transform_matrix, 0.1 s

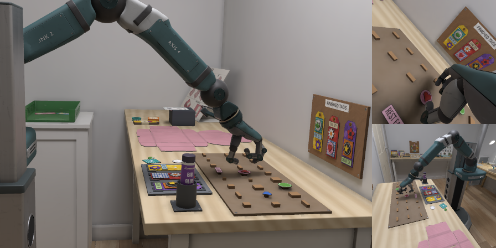R 177 -667 30, -1 0 -100, 16 -99 0, 28, tips 16 17 107, 17 77 108, 6 43 74. Base. Camera -935 -303 343, 97 -16 -17, -16 -99 4
matrix: 0.987 0.159 -0.005 0.177 0.158 -0.987 -0.003 -0.667 -0.006 0.002 -1.000 0.030; gripper: 0.028; thumb: 0.016 0.017 0.107; index: 0.017 0.077 0.108; middle: 0.006 0.043 0.074
base: 0.000 0.000 0.000

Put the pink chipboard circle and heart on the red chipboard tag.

matrix: 0.987 0.160 -0.003 0.177 0.160 -0.987 -0.003 -0.666 -0.003 0.003 -1.000 0.026; thumb: 0.016 0.018 0.107
